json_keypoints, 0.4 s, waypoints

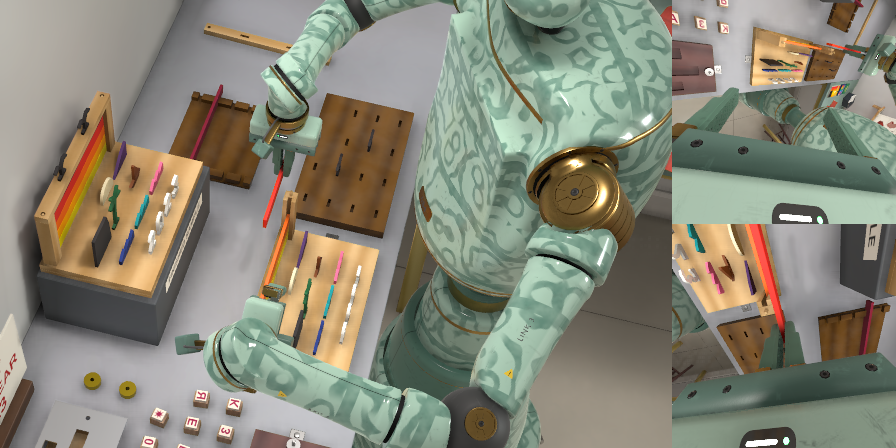R 337 -181 159, 0 0 -100, 91 -41 0, 5. L 438 225 304, -27 -58 -77, -33 -69 64, 110. Base. Camera 624 1014 1628, -19 -58 -80, -98 20 9
{"right": {"points": [337.1, -180.7, 279.0, 325.6, -176.1, 159.0, 348.2, -186.4, 159.0]}, "left": {"points": [471.0, 295.0, 395.9, 416.4, 180.3, 345.9, 459.7, 269.9, 262.2]}, "base": [0.0, 0.0, 0.000]}

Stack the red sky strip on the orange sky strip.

{"right": {"points": [374.0, -49.1, 272.8, 364.7, -44.9, 152.8, 382.9, -53.2, 152.8]}, "left": {"points": [471.0, 295.5, 395.8, 416.4, 180.8, 346.0, 459.7, 270.3, 262.2]}, "base": [0.0, 0.1, 0.000]}
